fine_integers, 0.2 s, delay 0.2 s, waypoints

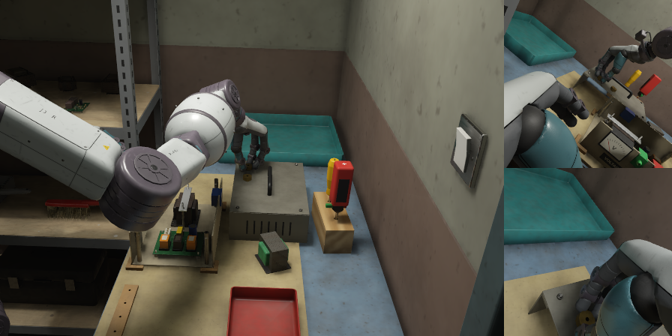R 781 -136 916, 1 1 -100, 99 11 1, 14, tips 21 38 153, 34 73 154, 9 73 154. L 417 44 935, 7 -92 -39, -100 -7 0, 105, tips 21 5 153, 30 -121 155, 6 -121 154. Base. Camera 76 -1203 1549, 50 74 -45, 84 -54 3
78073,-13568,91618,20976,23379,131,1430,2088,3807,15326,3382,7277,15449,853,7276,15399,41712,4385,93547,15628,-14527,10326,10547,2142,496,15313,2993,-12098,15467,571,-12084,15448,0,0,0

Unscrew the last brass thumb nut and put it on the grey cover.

78074,-13526,91580,20961,23373,144,1756,2076,3565,15339,3365,7479,15465,953,7376,15399,41626,4421,93585,15626,-14526,10328,10549,2144,450,15366,2992,-12094,15469,486,-12100,15443,-3,6,0
